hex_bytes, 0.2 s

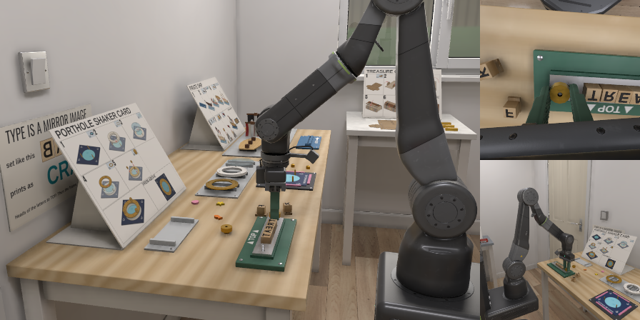R 80 411 1028, -1 100 0, -6 0 -100, 25. Base. Camera 452, 0 26 97, 100 1 0

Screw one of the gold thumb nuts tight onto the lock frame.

800800800800800808A1D800800800
